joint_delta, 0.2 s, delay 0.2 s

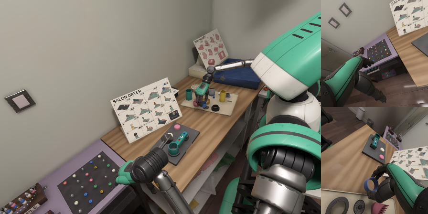R joints 94 76 -92 97 120 -61 -63, 488 -304 96, -1 -1 -100, 28 96 -1, 41, tips 15 18 124, 24 73 126, 6 74 125, -10 42 56, -22 42 51. L joints 21 62 29 118 67 -101 12, 445 429 278, 0 0 -100, -100 0 0, 96, tips 15 12 123, 21 -106 124, 4 -106 125, -13 -107 122, -28 -104 102. Torso joints 187. Base. Camera 164 602 799, 49 -64 -59, -84 -52 -15

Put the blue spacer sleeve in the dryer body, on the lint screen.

R551423463598339621847485t501509499i499495499m500495499r500500500l501499501 L503502501500503498501500 T498 B500500500
